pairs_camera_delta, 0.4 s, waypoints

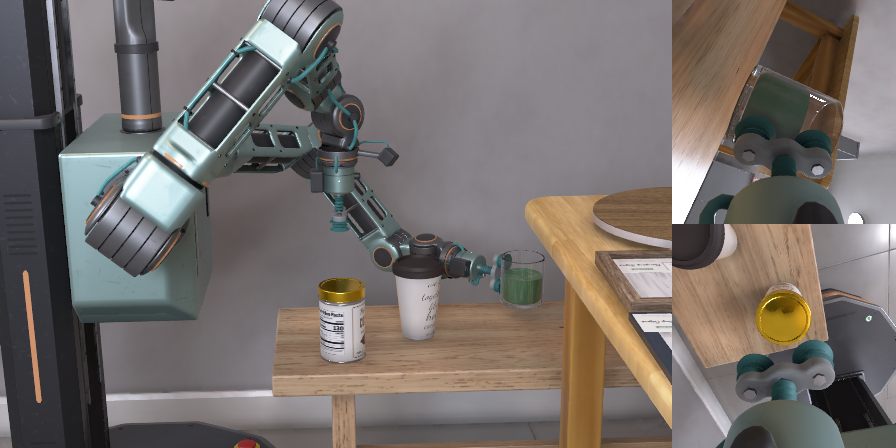R 6 2 1811, 2 96 27, 2 27 -96, 40. L 320 96 2037, 72 18 -67, 10 -98 -16, 0. Camera 1182, -2 -96 -27

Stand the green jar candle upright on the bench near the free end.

R: position x=+0 y=+0 z=+0 | L: position x=-145 y=-7 z=+35 rotation rx=-0.6 ry=+0.2 rz=-0.9
